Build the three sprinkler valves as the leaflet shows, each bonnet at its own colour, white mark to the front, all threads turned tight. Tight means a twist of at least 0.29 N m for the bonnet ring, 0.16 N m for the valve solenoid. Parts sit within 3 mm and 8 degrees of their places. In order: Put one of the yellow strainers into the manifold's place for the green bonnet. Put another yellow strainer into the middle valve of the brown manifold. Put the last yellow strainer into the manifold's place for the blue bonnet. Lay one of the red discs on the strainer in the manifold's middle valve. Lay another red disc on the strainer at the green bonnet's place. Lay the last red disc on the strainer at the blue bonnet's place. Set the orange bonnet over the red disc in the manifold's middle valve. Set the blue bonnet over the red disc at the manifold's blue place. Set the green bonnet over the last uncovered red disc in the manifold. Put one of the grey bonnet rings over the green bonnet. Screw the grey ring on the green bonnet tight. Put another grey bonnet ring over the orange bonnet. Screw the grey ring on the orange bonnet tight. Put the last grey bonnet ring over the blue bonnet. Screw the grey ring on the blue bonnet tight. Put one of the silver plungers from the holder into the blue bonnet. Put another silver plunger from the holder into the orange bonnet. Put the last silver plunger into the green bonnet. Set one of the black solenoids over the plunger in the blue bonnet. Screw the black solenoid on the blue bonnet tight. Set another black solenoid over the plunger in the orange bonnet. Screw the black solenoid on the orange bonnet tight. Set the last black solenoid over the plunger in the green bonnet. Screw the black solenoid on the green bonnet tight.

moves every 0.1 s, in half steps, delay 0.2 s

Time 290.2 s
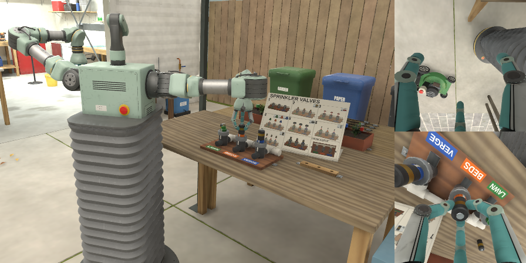C519 R558627638500600500428500570026t500479646i518510646m482511646e558563567 L340584700500600500597500477142t500582647i571459647m429459647e290527651

R499498499500362500500t500497499i502502499m497502499e501498504
R499498499500348500500
R500498497500346500500t500499500i503501500m498501500
R500498497500344500500t500499501
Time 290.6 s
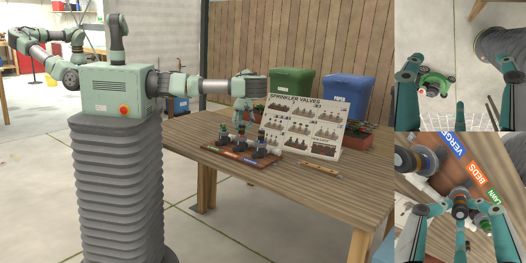C519 R558627638500600500403500523033t500475646i521512646m479513646e558563568 L340584700500600500597500477142t500582647i571459647m429459647e290527651

R499498496500344500500t500499501i502501501m499500501e500496500
R497498497500344500500m499500501
R497496497501344501500t500499500i501501500
R499496499501346501500m499500500
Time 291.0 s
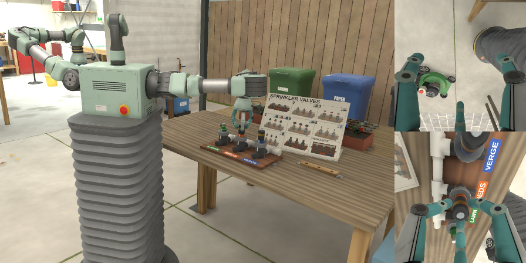C519 R558627638500600499421500439037t500474646i523513646m477514646e558562568 L340584700500600500597500477142t500582647i571459647m429459647e290527651

R499496499501346501500e501500501
R499498499500346500500
R499498499501344499500
R499498499500344500500
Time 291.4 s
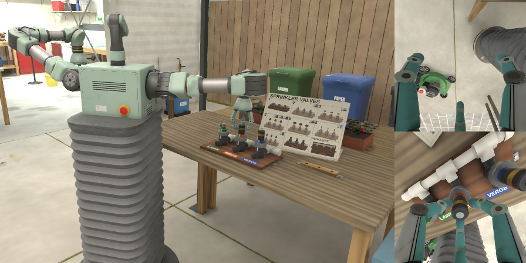C519 R558627638500600500498500400039t500473646i524514646m476514646e558561568 L340584700500600500597500477142t500582647i571459647m429459647e290527651

R499498499500344500500
R499496499501344501500
R500498497501344501500
R499498496500344500500e500498500
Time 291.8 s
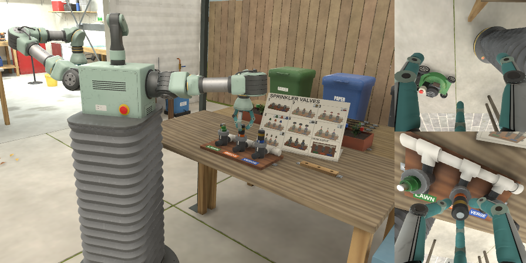C519 R558627638500600500577499436039t500473646i524514646m476514646e557559568 L340584700500600500597500477142t500582647i571459647m429459647e290527651

R499498499500344500500
R499496499500348500500
R499498499500368500500
R499498499500392500500t500504500i497498500m503498500
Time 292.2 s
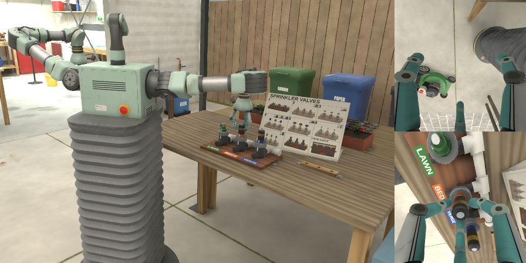C519 R558627638500600500598500521039t500473646i524514646m476514646e557558568 L340584700500600500597500477142t500582647i571459647m429459647e290527651

R497498497500428500500i492495500m504498500
R499496499500456500500t500505500i496498500m504498500
R500496497500480500500t500505500i496498500m504498500
R500498497t500504500i500500499m504498500
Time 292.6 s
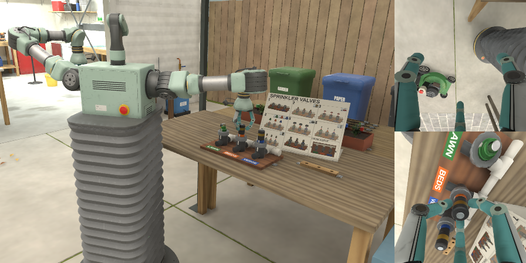C519 R558627638500600500569500572032t500476646i520511647m479512646e557557568 L340584700500600500597500477142t500582647i571459647m429459647e290527651

Rt500499500m502499500
Rt500509496i488493494m511494495
Rt500517492i477486488m521488488
Rt500518492i477486488m521488488
Ri479487488
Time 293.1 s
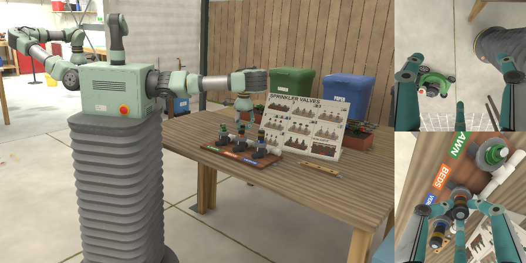C519 R558627638500600500565500576027t500479646i519511646m482511646e557557568 L340584700500600500597500477142t500582647i571459647m429459647e290527651

hold
hold
R500498497t500517492i479487488m520488488
hold
Rt500518491i478487487m521487487
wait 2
R499498496500542500500i477486487
R499498496500586500500
R500498497500622500500t500519490i476485485m522486486e501512499
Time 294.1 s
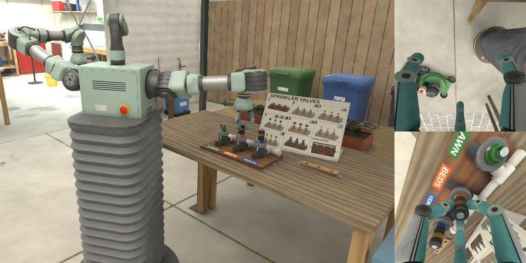C519 R558627638500600500568500573025t500479646i518511646m482511646e557557568 L340584700500600500597500477142t500582647i571459647m429459647e290527651

R500498497500632500500t500522488i473484482m525484483
R500498497500636500500t500523487i471483480m526483481
R500498497500636500500i471484481m526483482
R500496497500636500500
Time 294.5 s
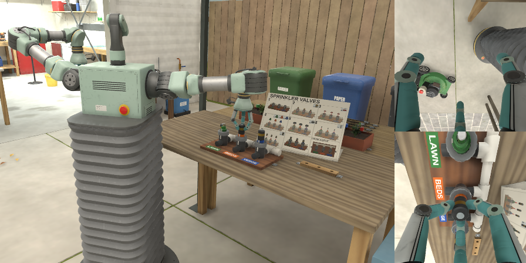C519 R558627638500600500599500510025t500480646i518510646m483511645e557559568 L340584700500600500597500477142t500582647i571459647m429459647e290527651

R500496497500636500500
R500496497499636499500e503514503
R499496496499636499500
R497496497499634499500
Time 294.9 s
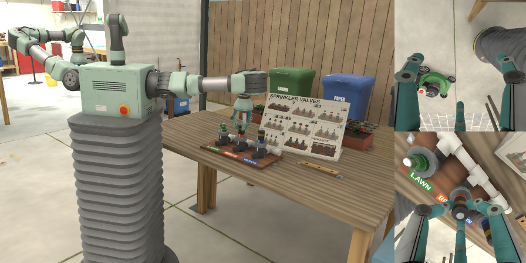C519 R558627638500600500578500437025t500479646i518509646m483511645e557559568 L340584700500600500597500477142t500582647i571459647m429459647e290527651

R499496496500634500500
R500496497500634500500
R500496497500636500500i471485481m525482482
R500496497499636499500
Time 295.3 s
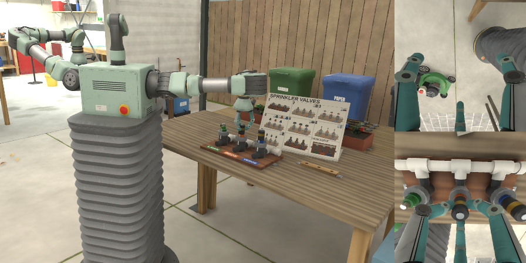C519 R558627638500600500511500401025t500479646i518509646m483511645e557560567 L340584700500600500597500477142t500582647i571459647m429459647e290527651

R499496496499636499500
R497496497500636500500e501510501
R499496499500636500500
R500496497500636500500
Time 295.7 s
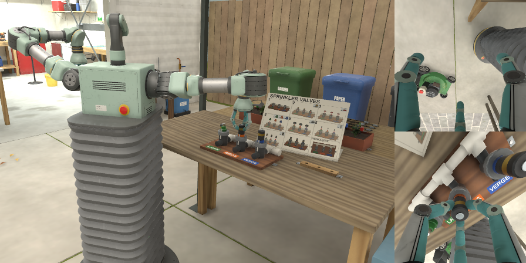C519 R558627638500600500438500422024t500479646i517510646m482510645e557561567 L340584700500600500597500477142t500582647i571459647m429459647e290527651

R500496497500636500500
R500496497499636499500
R499496499499632499500
R499496499500614500500e503514500
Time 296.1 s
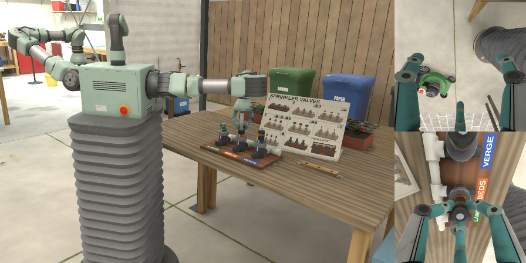C519 R558627638500600500401500488024t500480646i517510646m482510646e557562567 L340584700500600500597500477142t500582647i571459647m429459647e290527651

R500496497500592500500
R500496497500572500500
R499496496500560500500
R499496496500552500500m525480482
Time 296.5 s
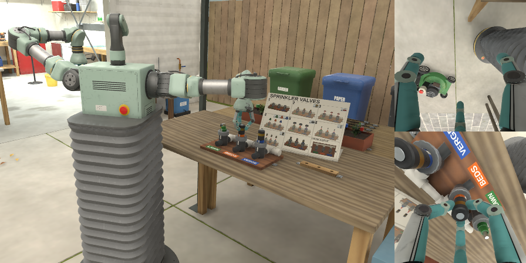C519 R558627638500600500411500545024t500480645i518510646m483511645e558564567 L340584700500600500597500477142t500582647i571459647m429459647e290527651

R499496496500546500500
R499496496500536500500
R499496496500528500500i470487481m523478482
R497498497500498500500
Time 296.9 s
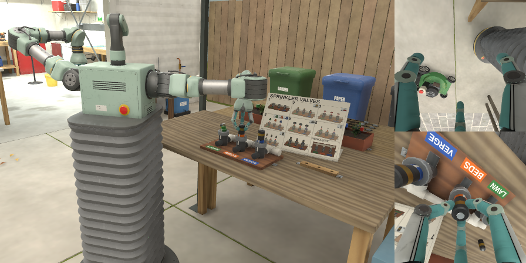C519 R558627638500600500426500567024t500480645i519508646m484512645e558564567 L341584700500600500597500477142t500582647i571459647m429459647e290527651

Ri469489481m521477483
hold
hold
hold
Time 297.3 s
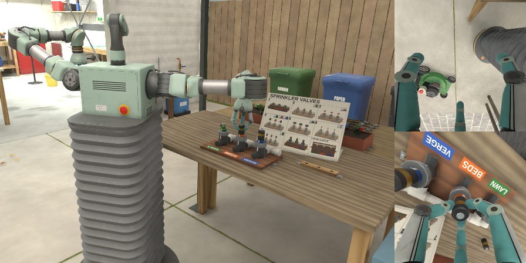C519 R558627638500600500425500567024t500480645i518509646m484512645e558564567 L340584700500600500597500477142t500582647i571459647m429459647e290527651

Rt501520490i474488484m520480485
Rt500509496i488495495m509491495
Rt500499500i500500501m500500501
Rt500498500i501501500m499501500
R500498497t500497500i502502500m498501500
Rt500497499i503502499m497501499
Rt500495500i505504500m495501500
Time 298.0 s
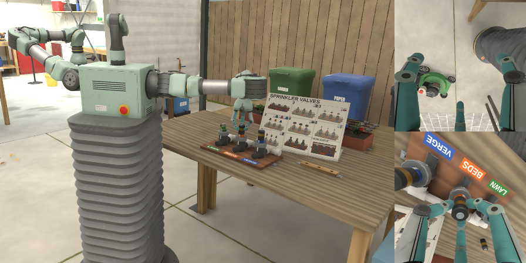C519 R558627638500600500425500567029t500477646i520510647m482513646e558564567 L340584700500600500597500477142t500582647i571459647m429459647e290527651

Ri504503500m494501500
R499496499t500496501i503503500m495501501
R499478499t500494501i505504500m494503501
R497456500500498500500
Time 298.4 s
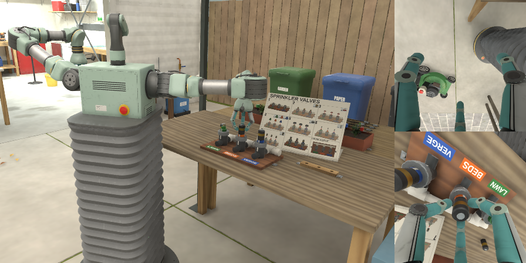C519 R558627638500600500426500567039t500472646i524513646m477514646e558564567 L341584700500600500597500477142t500582647i571459647m429459647e290527651

R496434510500476500500
R493424524500448500500
R487442561500418500500m499500500
R480470602500400500500
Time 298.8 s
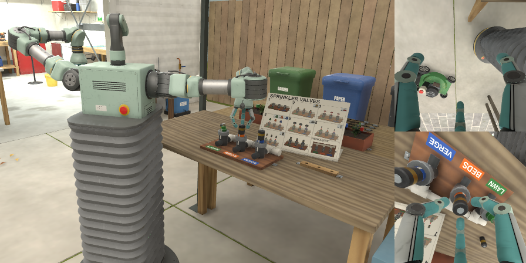C519 R558621638500600500422500562049t500467647i529516646m472517647e558563569 L340584700500600500597500477142t500582647i571459647m429459647e290527651

R474506636500390500500
R471526653500388500500
R468538655501386499500e505544661
R468540655501386499500
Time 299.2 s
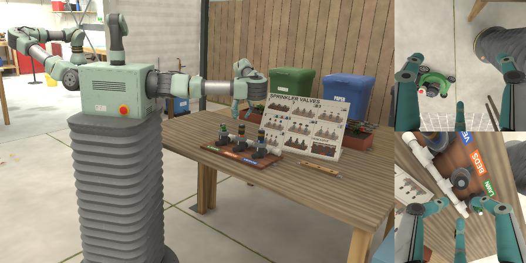C519 R555616655500600500401500510050t500467647i529516646m472516647e562570590 L340584700500600500597500477142t500582647i571459647m429459647e290527651

R468540653501386499500
R469540654501386499500
R469542654503386500500
R469544654503386500500
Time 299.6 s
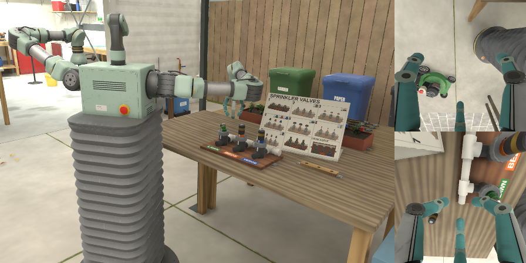C519 R549623682500600499415499448050t500467647i529516646m471516647e559575616 L341584700500600500597500477142t500582647i571459647m429459647e290527651

R471550650503386500500
R472554643503386500500
R477560616503386500500
R482562585503388500500
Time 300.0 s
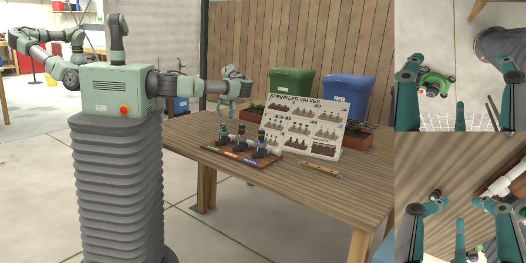C519 R544632708499600499465499406050t500467647i529517646m471516647e549577641 L340584701500600500597500477142t500582647i571459647m429459647e290527651

R491554548503404500500
R498540521503426500500
R501524504503456500500
hold
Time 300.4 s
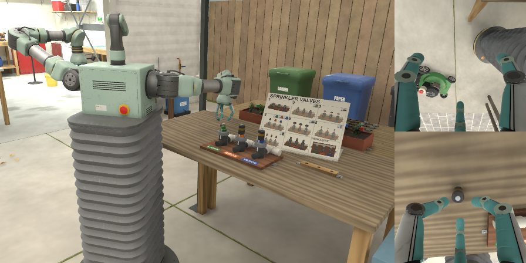C519 R541642722500600499525499403050t500467647i529517646m471516647e541579652 L340584701500600500597500477142t500582647i571459647m429459647e290527651

R500504497501494499500
R500500497
hold
R500498497500500500500
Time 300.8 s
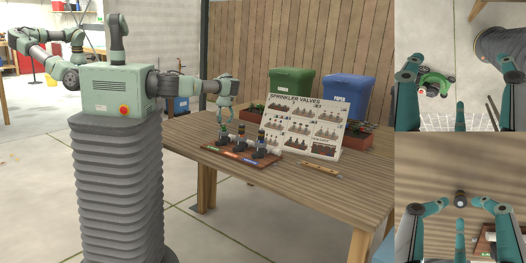C519 R541644723500600500539500408050t500467647i529517646m471516647e541580652 L340584700500600500597500477142t500582647i571459647m429459647e290527651

hold
hold
hold
R500518497
R500536497t500504500i497498500m504498500
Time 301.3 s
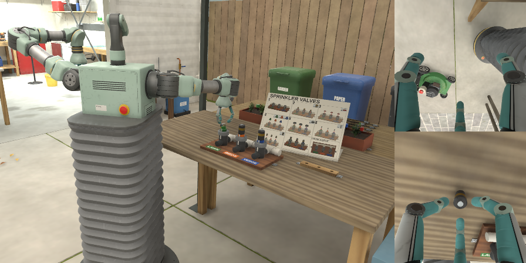C519 R541644722500600500539500408050t500467647i529517646m471516647e541580652 L340584700500600500597500477142t500582647i571459647m429459647e290527651

R500548497t500504499i496498499m505497498
R500540497t500510497i487493496m513492495
R501524499t500506500i495497500m505497500
Rt500510501i492495501m508496501
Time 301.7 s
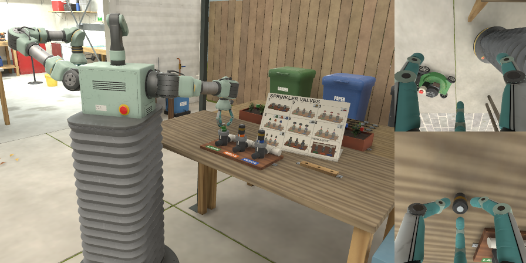C519 R541651723500600500539500408039t500472646i524514645m477513645e540583652 L340584700500600500597500477142t500582647i571459647m429459647e290527651

Rt500500501i499500501m500500501
Rt500510496i487492494m513492494
Rt500514492i480489488m519488488
R500494497500498500500t500515493i481489489
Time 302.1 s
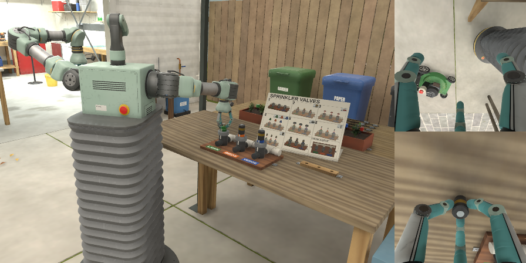C519 R541652723500600500539500408028t500477646i519511646m481511646e540584652 L340584700500600500597500477142t500582647i571459647m429459647e290527651

R500476494500484500500t500517493i480488489m520489489
R499450487500466500500i480488489m521489489
R497418466501436501500t500517492i479488488
R495394438501412501500i479487488m521488488
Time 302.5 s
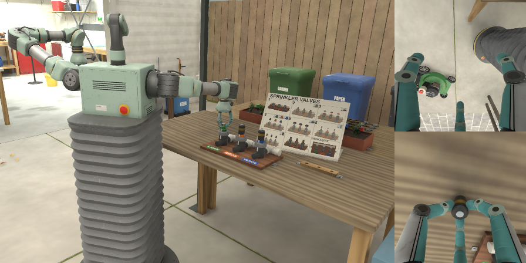C519 R541650722500600500545500411025t500479646i518511645m482510645e541582652 L340584701500600499597500477142t500582647i571459647m429459647e290527651

R492388401500396500500t500519490i476485485m524486485
R491398374500390500500t500522489i473484483m526484483
R490414353500388500500
R488426346499388501500m526485483
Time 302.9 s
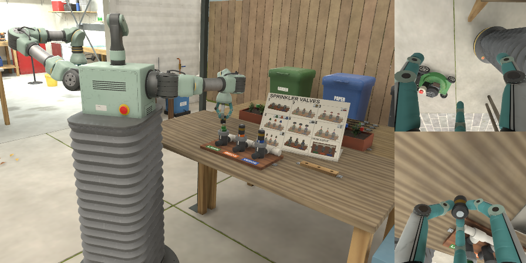C519 R540633709501600501585500447025t500479645i518510645m483510645e551571639 L340584700500600500597500477142t500582647i571459647m429459647e290527651

R488430343499388501500
R488434343499388501500
R487438344497388500500
R488448349497388500500
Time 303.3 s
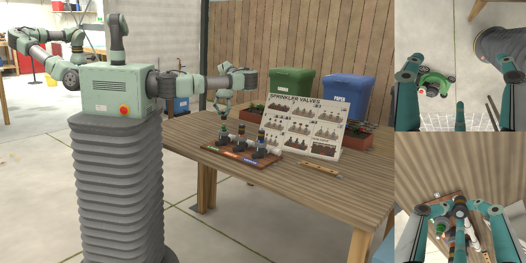C519 R539621684500600501600500509025t500479645i518510645m483510645e559564616 L340584700500600499597500477142t500582647i571459647m429459647e290527651

R490472370497388500500
R492496398499390501500
R493516436499408501500
R497520469499430501500
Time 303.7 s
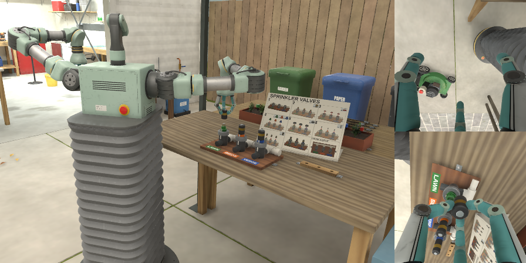C519 R538615661500600501574499568025t500479645i518510645m483510645e562564595 L340584700500600500597500477142t500582647i571459647m429459647e290527651

R499516490497458500500
R500508497
R499502499
hold
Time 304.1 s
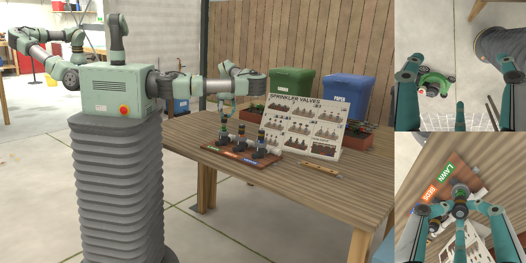C519 R537618658500600500549500587025t500479645i518510645m483510645e562565592 L340584701500600499597500477142t500582647i571459647m429459647e290527651

hold
Ri474483483
hold
hold
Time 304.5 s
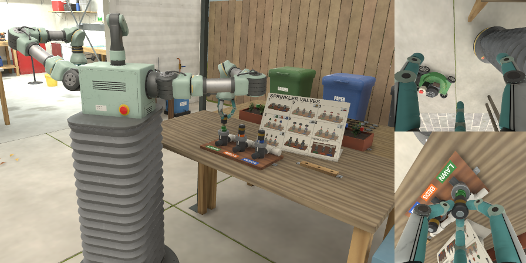C519 R537619657500600499548501588025t500479645i518510645m483510645e562565592 L340584700500600500597500477142t500582647i571459647m429459647e290527651

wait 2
R499500499
R499504499
R499508499
R499510499
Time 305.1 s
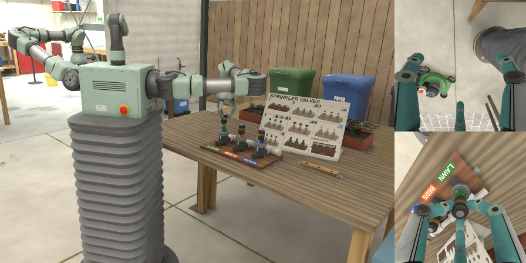C519 R537619658500600499548501587025t500479645i518510645m483510645e562565592 L340584700500600500597500477142t500582647i571459647m429459647e290527651

R497510497
R497512497
R499512499
R499512499
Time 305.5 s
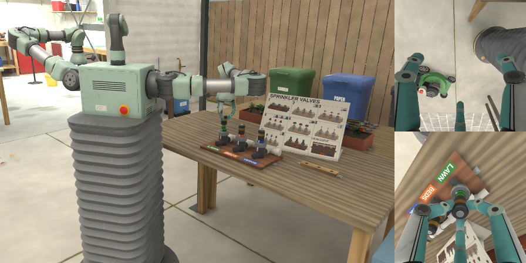C519 R537621658500600499548501587025t500479645i518510645m483510645e562565592 L340584700500600500597500477142t500582647i571459647m429459647e290527651

R500512497
R499512499
R500512497
R499510499
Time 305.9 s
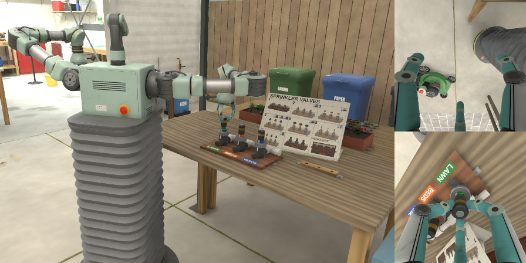C519 R537623658500600499548501587025t500479645i518510645m483510645e562566592 L340584700500600500597500477142t500582647i571459647m429459647e290527651

R499506499
hold
hold
hold
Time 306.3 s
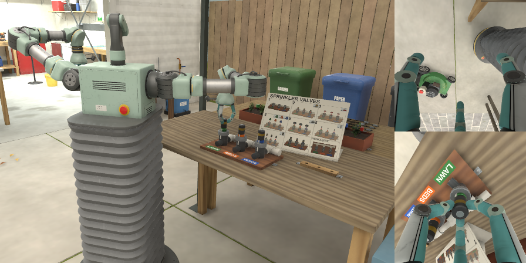C519 R537625658500600499548500587025t500479645i518510645m483510645e562566592 L340584700500600500597500477142t500582647i571459647m429459647e290527651

R499502499500548500500
R499502499500598500500
R499504499501638499500
R499504499501650499500
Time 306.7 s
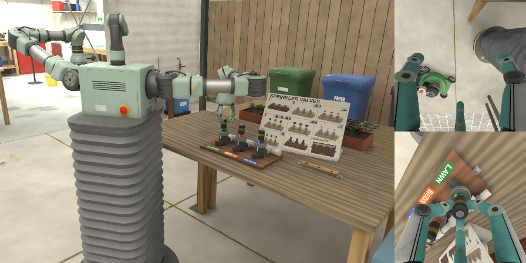C519 R537625658500600500566500576025t500479645i518510645m483510645e562566592 L340584700500600500597500477142t500582647i571459647m429459647e290527651

R499504499500652500500
R499504499500652500500
R499504499500654500500
R499504499500654500500
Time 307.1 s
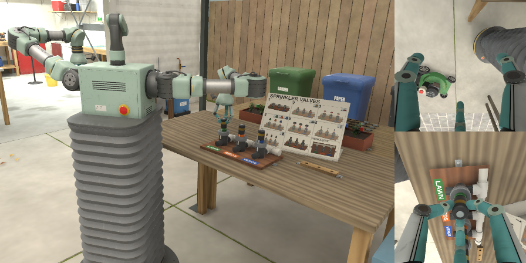C519 R537625658500600500600500500025t500479645i518510645m483510645e562567592 L340584700500600500597500477142t500582647i571459647m429459647e290527651

R499504499500654500500
R499504499500652500500i474482482m525483483
R500502500499652499500
R500504500499654499500e501500504
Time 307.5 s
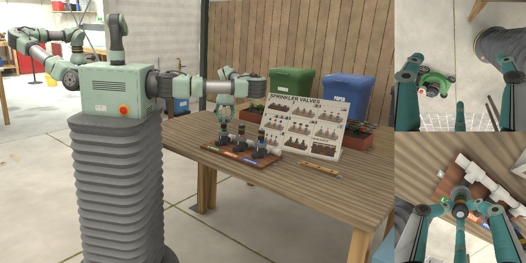C519 R537625658500600500564500423025t500479645i518510645m483510645e562568592 L340584700500600500597500477142t500582647i571459647m429459647e290527651

R500504500500654500500
R500504500500654500500
R501504499500652500500
R501504499500654500500
